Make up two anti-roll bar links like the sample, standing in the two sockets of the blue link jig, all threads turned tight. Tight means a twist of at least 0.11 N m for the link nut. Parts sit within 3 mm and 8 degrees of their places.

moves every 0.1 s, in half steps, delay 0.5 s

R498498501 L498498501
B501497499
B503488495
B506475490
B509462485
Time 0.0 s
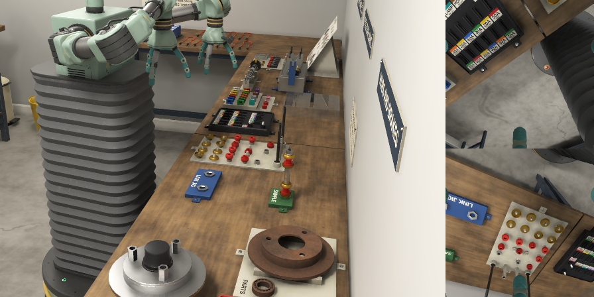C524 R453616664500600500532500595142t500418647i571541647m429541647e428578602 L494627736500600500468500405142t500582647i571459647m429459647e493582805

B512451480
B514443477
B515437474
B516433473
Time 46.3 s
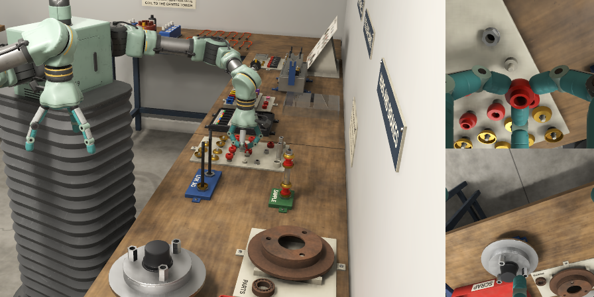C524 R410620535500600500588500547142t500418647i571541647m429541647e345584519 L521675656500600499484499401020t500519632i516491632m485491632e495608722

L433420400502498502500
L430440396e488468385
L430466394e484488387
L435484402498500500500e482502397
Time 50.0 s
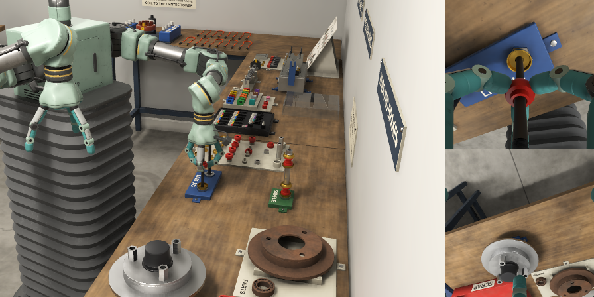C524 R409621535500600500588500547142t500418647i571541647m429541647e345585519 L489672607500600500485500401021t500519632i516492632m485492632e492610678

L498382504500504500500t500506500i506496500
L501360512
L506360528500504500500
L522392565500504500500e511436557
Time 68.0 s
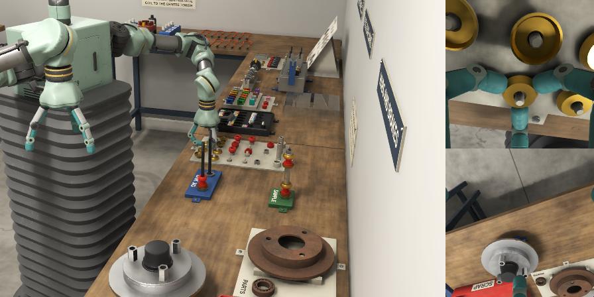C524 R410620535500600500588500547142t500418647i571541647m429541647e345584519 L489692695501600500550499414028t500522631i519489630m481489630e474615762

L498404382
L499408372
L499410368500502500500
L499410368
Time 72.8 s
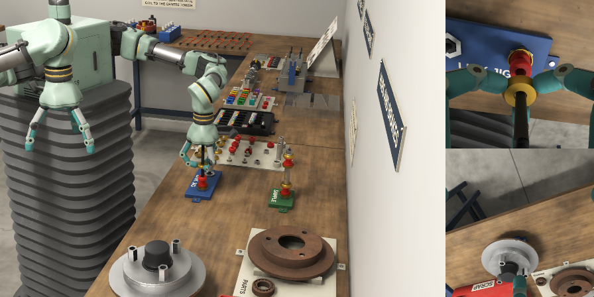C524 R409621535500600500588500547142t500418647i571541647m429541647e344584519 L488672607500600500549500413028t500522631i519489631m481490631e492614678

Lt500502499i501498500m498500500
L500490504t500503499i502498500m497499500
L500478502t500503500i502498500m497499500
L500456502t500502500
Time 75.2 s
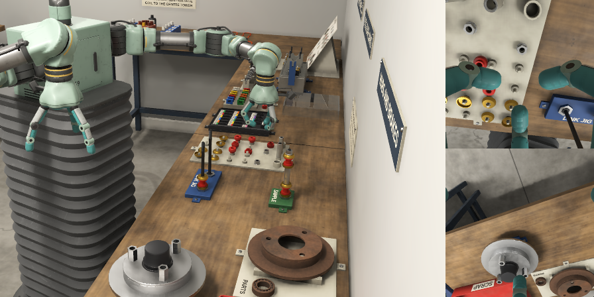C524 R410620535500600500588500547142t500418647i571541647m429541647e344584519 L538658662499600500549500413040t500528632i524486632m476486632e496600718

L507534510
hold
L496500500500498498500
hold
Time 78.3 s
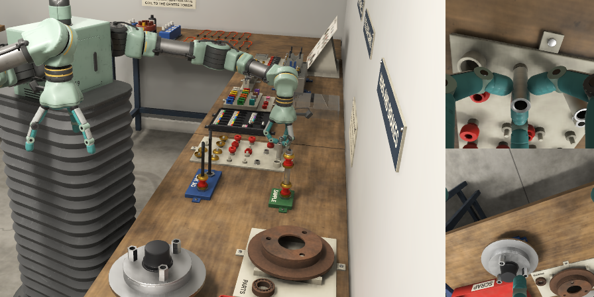C524 R410620535500600500588500547142t500418647i571541647m429541647e344584519 L556682682500600500550500413017t500517632i514492632m486492632e495611717

hold
Lm513507491
hold
hold
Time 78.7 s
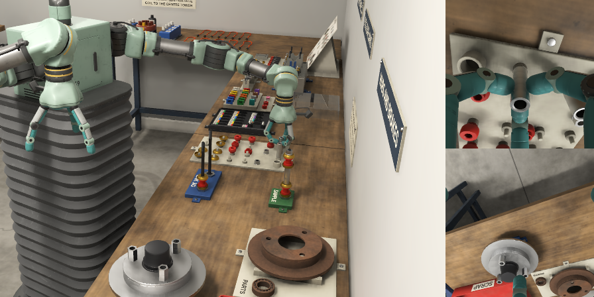C524 R409620535500600500588500547142t500418647i571541647m429541647e344584519 L556682682500600500549500413014t500516633i512493633m487493633e495611717

L498484502
L496468500
L492446496
L485432487
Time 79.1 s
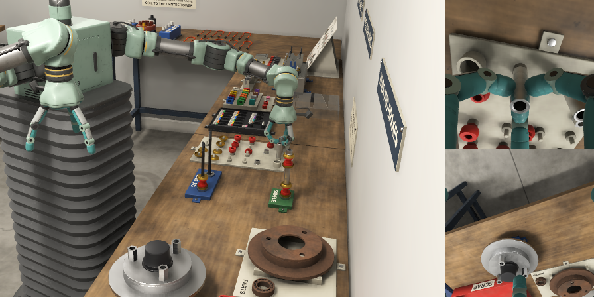C524 R410621535500600500588500547142t500418647i571541647m429541647e344584519 L556682682500600500549500413012t500514631i512494632m488493632e495611717

L462420462
L439414437
L419416411
L411422403e505470484
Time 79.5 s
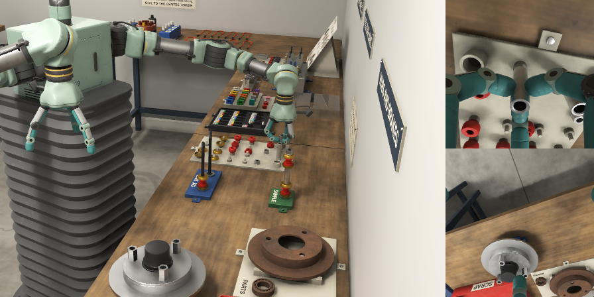C524 R410621535500600500588500547142t500418647i571541647m429541647e344584519 L556680682500600500550500413011t500514631i512494632m488493632e495610717

L407428401e508476468
L407430401
L407428399
L409428401
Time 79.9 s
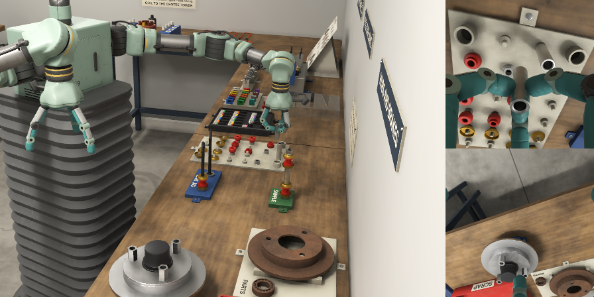C524 R410620535500600500588500547142t500418647i571541647m429541647e344584519 L550666674500600500549500413011t500514631i512494632m488493632e496604721

L407428401
L407430401
L405436397
L404448395
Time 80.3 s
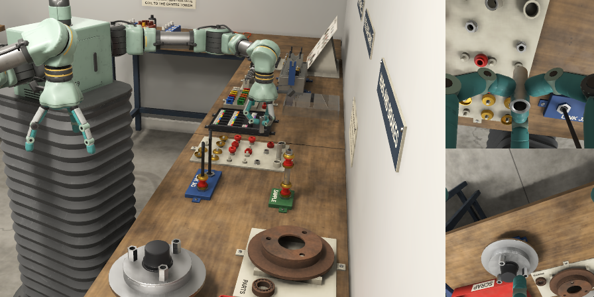C524 R410620535500600500588500547142t500418647i571541647m429541647e345585519 L534654657501600500549500413011t500514631i512494632m488494632e496598718

L402466393
L402482393e490504397
L405494399
L413500407
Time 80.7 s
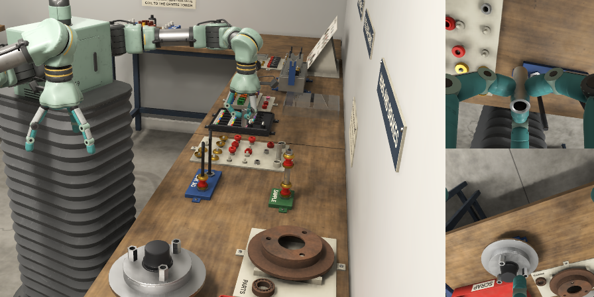C524 R410621535500600500588500547142t500418647i571541647m429541647e345584519 L518642639500600500550500413011t500514631i512494632m488494632e497592708

L432500428
L451500449
L473498475
hold
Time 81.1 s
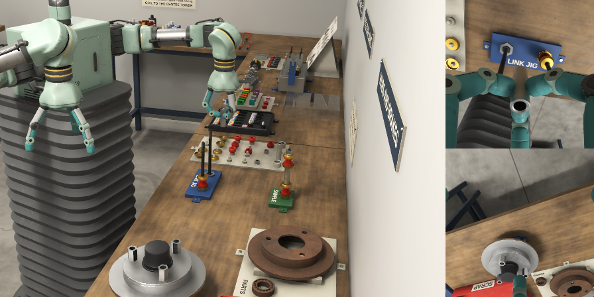C524 R409621535500600500588500547142t500418647i571541647m429541647e345584519 L501636620500600500550500413011t500514631i512494632m488494632e496588692

hold
hold
hold
L498498504500502500500
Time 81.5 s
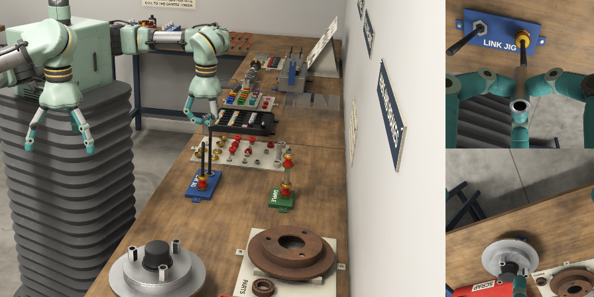C524 R409621534500600500588500547142t500418647i571541647m429541647e345584519 L489637607500600500550500413011t500514631i512494632m488494632e493590678

hold
L498504504
L498516504
L498528504
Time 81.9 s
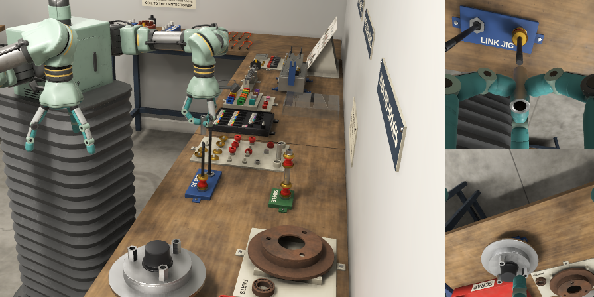C524 R410621535500600500588500547142t500418647i571541647m429541647e345584519 L488637607500600500550500413011t500514631i512494632m488494632e493590676

L498530504
L498528504
L498526504
L498536504
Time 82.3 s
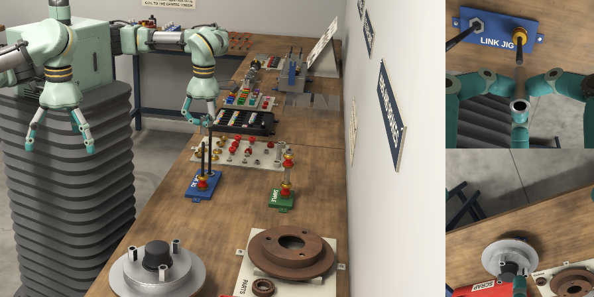C524 R409621535500600500588500547142t500418647i571541647m429541647e345584519 L488637607500600500549500413011t500514631i512494632m488494632e493590676

L500552504
L500568504
L500576504
L498576502e496560500
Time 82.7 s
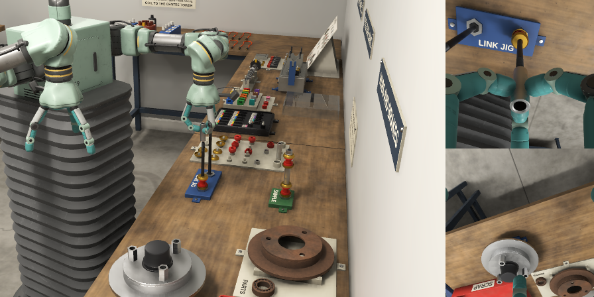C524 R410621535500600500588500547142t500418647i571541647m429541647e345584519 L488643607500600500549500413011t500514631i512494632m488494632e493593676

L498576502e494560500
L498570502e492558498
L498560504
L498544504
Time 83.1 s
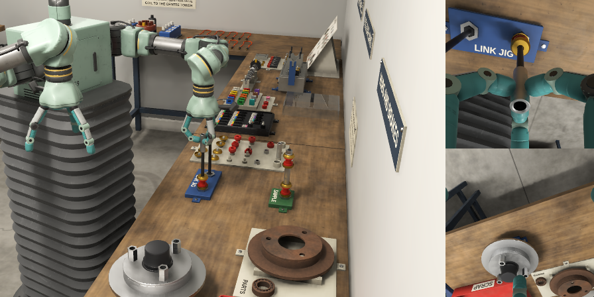C524 R409621535500600500588500547142t500418647i571541647m429541647e345584519 L488653607500600500549500413011t500514631i512494632m488494632e493599677

hold
L500506502
L500498502
hold
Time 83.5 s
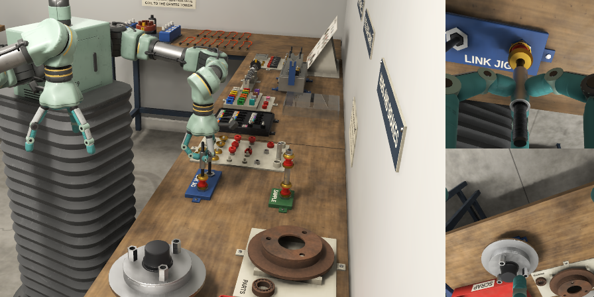C524 R410620535500600500588500547142t500418647i571541647m429541647e345584519 L488666607500600500549500413011t500514631i512494632m488494632e492609677

hold
hold
hold
L500496506
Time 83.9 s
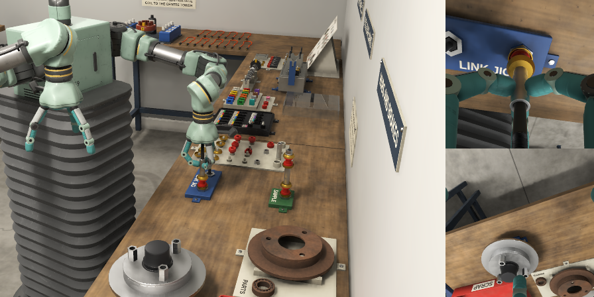C524 R409621535500600500588500547142t500418647i571541647m429541647e345584519 L488671607500600500549500413011t500514631i512494632m488494632e492613677

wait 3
Lt500494496i490505493m510505493
L500496502t500498499i496502498m504502498
L500494502t500501500i501500500m499500500
L500490502t500502500i502499500m498499500
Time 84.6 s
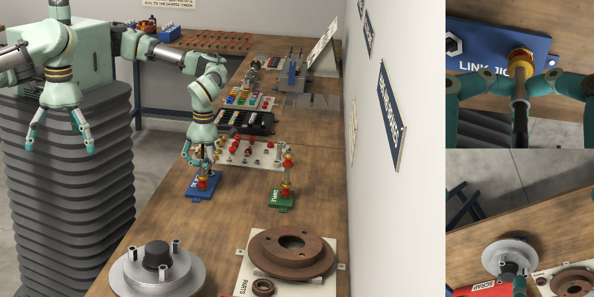C524 R409621535500600500588500547142t500418647i571541647m429541647e345584519 L488671607500600500549500413011t500514631i512494632m488494632e492613678

L498474504t500503500i503498500m497498500
L498452504500502500500t500504500i503498500m497498500
L498414504500506500500t500513501i511494500m489494500
L500382506500510500500t500511501i510494500m490494500
L497360516500512500500
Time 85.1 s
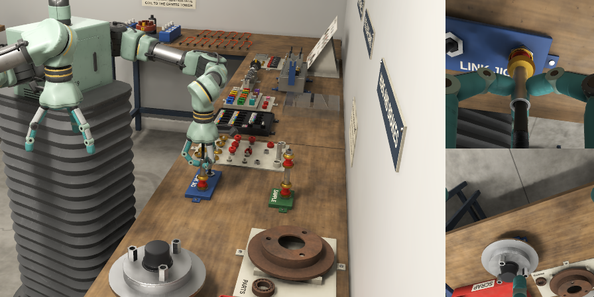C524 R409621535500600500588500547142t500418647i571541647m429541647e345584519 L488670607500600500549500413014t500516632i513493632m487493632e492613678

L496362538500514500500t500502500
L492396578500514500500
L490438618500514502500e519468599
L488482644500512502500e519502629
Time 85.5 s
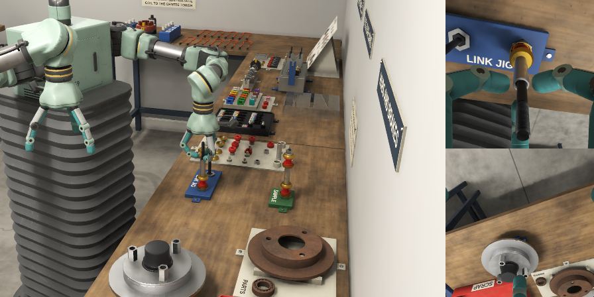C524 R410621535500600500588500547142t500418647i571541647m429541647e345584519 L488661607500600500547500412030t500525632i519489632m481489632e493608678

L488510652500512502500e513522637
L488542644500512500500e505540632
L487570629502512500500
L488596614502512500500
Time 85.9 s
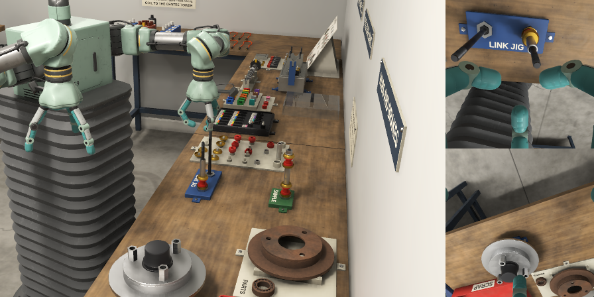C524 R409621534500600500588500547142t500418647i571541647m429541647e345584519 L488640615501600500540500408041t500529633i524486632m475486632e494592682

L488610604502512500500
L491616598500512500500
L491616592500510500500
L492616580500510500500
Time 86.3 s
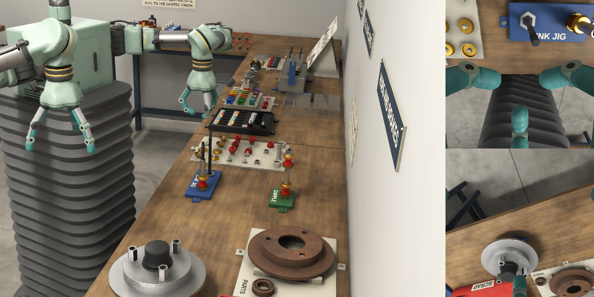C524 R410620535500600500588500547142t500418647i571541647m429541647e345584519 L486642640500600499533499405041t500529633i525486632m475486632e497594706

L493610564500508500500
L496590540
L497566520
L498536506
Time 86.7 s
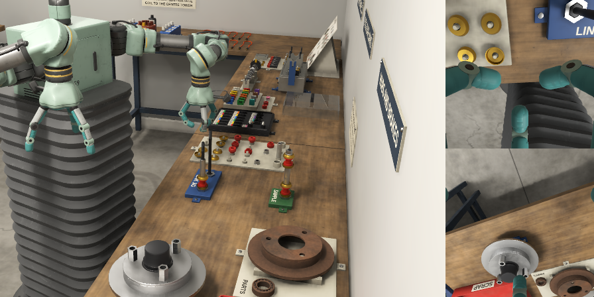C524 R409621535500600500588500547142t500418647i571541647m429541647e344584519 L484661658500600500526500403041t500529633i525486632m475486632e494605725

L498516502
hold
hold
hold
